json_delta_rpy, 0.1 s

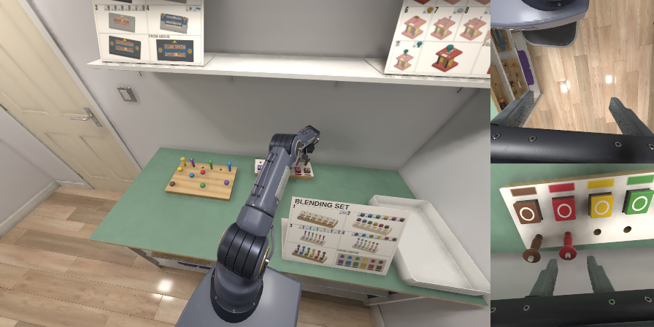R -11 -881 925, 10 -33 -94, 95 31 0, 42. L 277 208 1109, 0 0 -100, 0 100 0, 110. Base. Head -67 46. Camera 1 -77 1606, 27 -64 -72, -92 -39 0

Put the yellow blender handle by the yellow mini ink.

{"right": {"position": {"x": 19.5, "y": 8.9, "z": 2.0}, "rotation": {"roll": -0.4, "pitch": -0.2, "yaw": 0.5}}}
